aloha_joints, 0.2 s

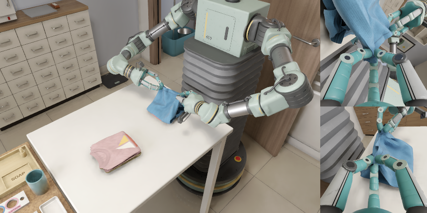R joints 42 38 -46 93 -86 101 -156, 392 -79 953, -44 84 -30, 74 15 -66, 2, tips 0 -6 148, 8 6 147, -8 6 147. L joints 89 45 -127 107 -8 45 -75, 376 46 953, -25 -92 -30, 81 -37 46, 2, tips 0 8 147, 8 -7 146, -8 -4 148. Torso joints 387. Base. Camera 1034 640 1642, -51 -57 -65, -74 67 0
[1.561, 0.783, -2.208, 1.871, -0.140, 0.783, -1.313, 0.01, 0.000, 0.008, 0.147, 0.008, -0.007, 0.146, -0.008, -0.004, 0.148, 0.728, 0.665, -0.801, 1.615, -1.508, 1.768, -2.731, 0.01, 0.000, -0.006, 0.148, 0.008, 0.006, 0.147, -0.008, 0.006, 0.147, 0.387, 0.000, 0.000, 0.000]

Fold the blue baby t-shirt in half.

[1.565, 0.778, -2.214, 1.873, -0.153, 0.780, -1.316, 0.23, 0.000, -0.018, 0.129, -0.022, 0.013, 0.121, 0.025, 0.015, 0.118, 0.727, 0.668, -0.805, 1.620, -1.514, 1.766, -2.745, 0.01, 0.000, 0.008, 0.139, -0.007, -0.004, 0.137, 0.009, -0.006, 0.136, 0.387, 0.000, 0.000, 0.000]
